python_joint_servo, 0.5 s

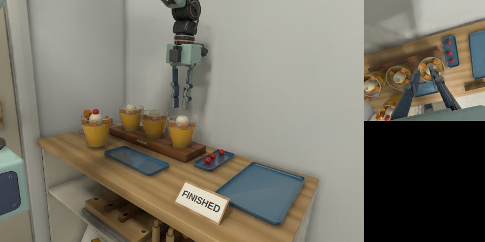R joints -9 36 -11 82 8 63 -4, 592 20 168, 0 1 -100, 0 -100 -1, 31. Torso joints 409. Base. Camera -2 -445 298, 77 59 -25, 62 -78 6
arm.servo_j([-0.159, 0.625, -0.193, 1.429, 0.135, 1.102, -0.064])
arm.gripper.move(0.031)
torso.move(0.409)
base.move(0.000, 0.000, 0.000)

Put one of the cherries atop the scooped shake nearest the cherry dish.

arm.servo_j([0.001, 0.682, -0.235, 1.385, 0.170, 1.096, -0.267])
